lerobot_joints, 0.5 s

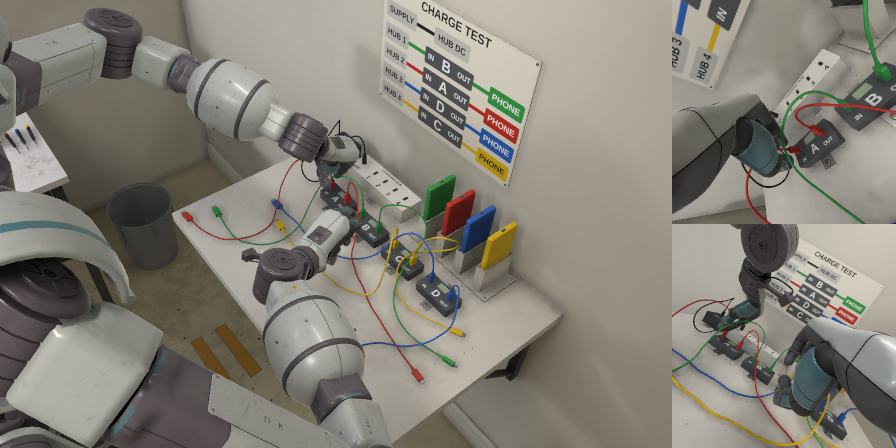R joints 53 42 -82 120 -26 -62 86, 610 -8 900, 56 15 -82, 79 20 58, 9, tips 24 37 133, 26 79 135, 8 54 93. L joints 82 41 -95 99 27 -77 65, 733 204 870, 0 37 -93, -100 1 0, 6, tips 21 -39 154, 23 -77 155, 9 -55 93. Torso joints 542. Base. Camera 73 -696 1882, 41 55 -73, 80 -60 0
{"right_j1.pos": 53.2, "right_j2.pos": 42.2, "right_j3.pos": -81.6, "right_j4.pos": 120.3, "right_j5.pos": -26.2, "right_j6.pos": -62.4, "right_j7.pos": 85.8, "right_grip.pos": 8, "right_thumb_x.pos": 24.5, "right_thumb_y.pos": 36.9, "right_thumb_z.pos": 132.9, "right_index_x.pos": 26.1, "right_index_y.pos": 79.5, "right_index_z.pos": 135.3, "right_middle_x.pos": 8.4, "right_middle_y.pos": 54.1, "right_middle_z.pos": 92.8, "left_j1.pos": 82.0, "left_j2.pos": 40.7, "left_j3.pos": -95.2, "left_j4.pos": 98.8, "left_j5.pos": 27.2, "left_j6.pos": -76.8, "left_j7.pos": 65.1, "left_grip.pos": 5, "left_thumb_x.pos": 21.0, "left_thumb_y.pos": -39.2, "left_thumb_z.pos": 153.5, "left_index_x.pos": 23.5, "left_index_y.pos": -77.3, "left_index_z.pos": 154.8, "left_middle_x.pos": 8.6, "left_middle_y.pos": -54.5, "left_middle_z.pos": 93.0, "t1.pos": 542.4, "forward.pos": 0.0, "left.pos": 0.0, "turn_left.pos": 0.0}

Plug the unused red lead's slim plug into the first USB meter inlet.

{"right_j1.pos": 53.2, "right_j2.pos": 42.2, "right_j3.pos": -81.6, "right_j4.pos": 120.3, "right_j5.pos": -26.2, "right_j6.pos": -62.4, "right_j7.pos": 85.8, "right_grip.pos": 8, "right_thumb_x.pos": 24.0, "right_thumb_y.pos": 36.5, "right_thumb_z.pos": 132.8, "right_index_x.pos": 26.1, "right_index_y.pos": 79.3, "right_index_z.pos": 135.3, "right_middle_x.pos": 8.4, "right_middle_y.pos": 54.1, "right_middle_z.pos": 92.9, "left_j1.pos": 82.0, "left_j2.pos": 40.5, "left_j3.pos": -95.3, "left_j4.pos": 98.7, "left_j5.pos": 27.5, "left_j6.pos": -77.1, "left_j7.pos": 64.8, "left_grip.pos": 0, "left_thumb_x.pos": 23.2, "left_thumb_y.pos": -50.5, "left_thumb_z.pos": 151.6, "left_index_x.pos": 26.5, "left_index_y.pos": -69.3, "left_index_z.pos": 152.8, "left_middle_x.pos": 8.6, "left_middle_y.pos": -54.5, "left_middle_z.pos": 93.1, "t1.pos": 542.4, "forward.pos": 0.0, "left.pos": 0.1, "turn_left.pos": 0.0}
